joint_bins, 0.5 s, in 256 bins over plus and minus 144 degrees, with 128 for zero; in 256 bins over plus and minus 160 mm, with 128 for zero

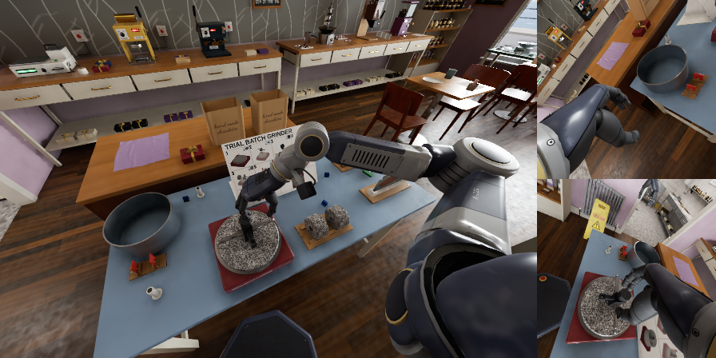R joints 47 91 -84 111 110 -61 -20, 369 -46 279, -9 2 -100, 14 99 1, 41, tips 15 19 125, 24 75 125, 7 75 126, -10 40 66, -21 39 60. L joints 95 76 -57 68 90 -89 -45, 372 601 285, -2 -1 -100, -97 25 2, 52, tips 15 -14 125, 24 -80 125, 6 -80 125, -10 -40 66, -22 -39 60. Torso joints 632. Base. Camera 111 -16 693, 67 -15 -73, -21 -98 0

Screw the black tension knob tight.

117 124 130 114 132 118 107 117 128 128 128 128 129 128 128 129 128 128 128 128 128 128 128 128 128 128 128 128 128 128 137 128 128 128 128 128 128 128 128 128 128 128 128 128 128 128 128 128 128 128
